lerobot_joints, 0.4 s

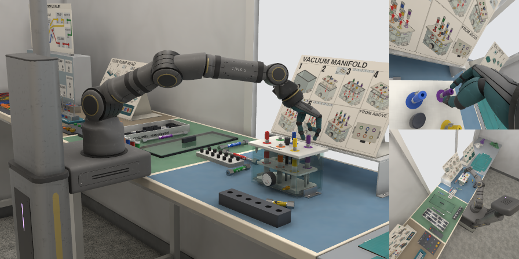R joints 71 59 50 54 -51 46 17, 499 -461 166, 1 1 -100, 71 -70 0, 11, tips 13 23 105, 13 56 106, 5 37 60. Torso joints 583. Base. Camera -721 -1450 553, 60 76 -23, 78 -62 0
{"j1.pos": 71.2, "j2.pos": 58.7, "j3.pos": 50.3, "j4.pos": 54.2, "j5.pos": -51.2, "j6.pos": 45.7, "j7.pos": 17.3, "grip.pos": 13, "thumb_x.pos": 12.6, "thumb_y.pos": 23.0, "thumb_z.pos": 104.6, "index_x.pos": 12.9, "index_y.pos": 56.3, "index_z.pos": 105.8, "middle_x.pos": 5.3, "middle_y.pos": 36.6, "middle_z.pos": 60.5, "t1.pos": 583.2, "forward.pos": 0.0, "left.pos": 0.0, "turn_left.pos": 0.0}

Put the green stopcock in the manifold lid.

{"j1.pos": 70.7, "j2.pos": 54.5, "j3.pos": 52.2, "j4.pos": 54.0, "j5.pos": -48.9, "j6.pos": 50.0, "j7.pos": 16.0, "grip.pos": 17, "thumb_x.pos": 12.6, "thumb_y.pos": 21.0, "thumb_z.pos": 104.6, "index_x.pos": 12.5, "index_y.pos": 56.5, "index_z.pos": 105.1, "middle_x.pos": 5.3, "middle_y.pos": 36.6, "middle_z.pos": 62.5, "t1.pos": 583.3, "forward.pos": -0.1, "left.pos": 0.3, "turn_left.pos": 0.0}
